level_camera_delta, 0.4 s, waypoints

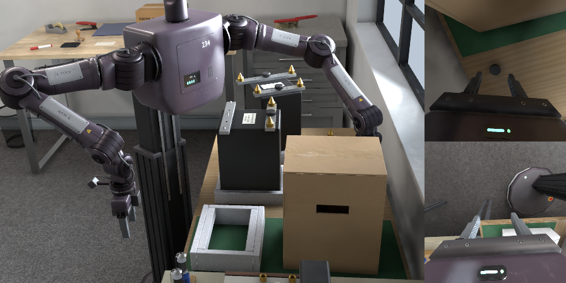R -304 900 1263, 1 100 0, 9 0 100, 70. L 458 1009 1537, -1 100 0, -89 -1 46, 58. Base. Camera 1790, -3 45 89, 100 7 0

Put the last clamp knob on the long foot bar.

R500500500500500500500 L503524500500492499500 B500500500
